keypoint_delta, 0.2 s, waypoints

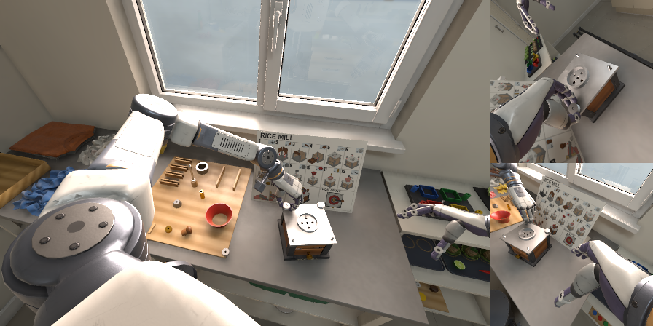R 469 530 278, -43 90 -8, -17 0 99, 96, tips 15 -12 123, 21 106 124, 4 106 125, -13 107 122, -28 104 102. L 148 623 435, 0 100 0, -95 0 30, 20, tips 16 -29 125, 24 -64 126, 6 -64 125, -10 -42 59, -21 -41 53. Base. Camera 753, 0 69 72, 100 0 0

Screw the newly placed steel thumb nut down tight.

R500500500t500500500i500500500r500500500l500500500 L500500500518500502482500498t499494498i500504499m500502499r500500501l500501502 B500500500
